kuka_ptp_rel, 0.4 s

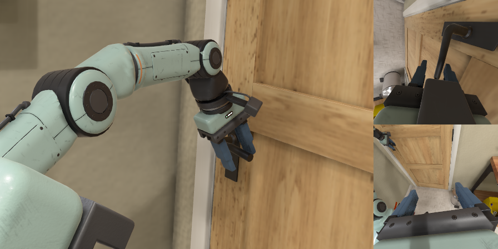R joints -25 -30 0 121 19 45 127, 239 -61 1182, 45 71 -54, 85 -52 2, 94. L joints 70 32 17 36 -3 62 69, 255 779 1015, 35 37 -86, 64 58 51, 45. Torso joints 279. Camera 287 -281 1309, -13 97 -22, 99 14 6

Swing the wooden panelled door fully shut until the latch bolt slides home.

R: PTP_REL {A1 -0.04, A2 -0.35, A3 -0.15, A4 0.18, A5 0.04, A6 0.13, A7 -0.11}
L: PTP_REL {A1 2.92, A2 -7.01, A3 0.68, A4 7.12, A5 2.20, A6 -0.10, A7 -0.73}
